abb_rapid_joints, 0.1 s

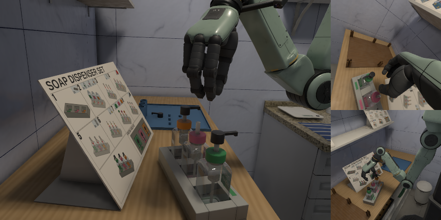R joints -31 10 133 27 -112 -27, 384 301 253, 0 0 -100, 25 97 0, 32, tips 20 31 148, 31 83 150, 8 82 149, -13 48 80. Torso joints 715. Base. Camera 295 766 341, 36 -89 -28, -92 -39 4
MoveAbsJ [-31.1,9.6,133.0,27.3,-112.0,-27.1], vmax, fine, tool0;
g_MoveTo 32.5;
Set_thumb [19.8,30.9,148.4];
Set_index [30.8,82.5,149.6];
Set_middle [8.5,82.5,149.4];
Set_ring [-13.4,48.2,79.7];
Set_torso [715.1];
Set_base [0.0,0.0,0.0];

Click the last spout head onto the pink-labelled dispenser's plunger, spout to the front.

MoveAbsJ [-27.6,7.1,134.8,23.6,-109.8,-23.8], vmax, fine, tool0;
g_MoveTo 34.1;
Set_thumb [20.2,29.5,148.6];
Set_index [31.0,82.7,149.6];
Set_middle [8.5,82.6,149.5];
Set_ring [-13.4,48.3,80.6];
Set_base [0.1,0.0,0.0];
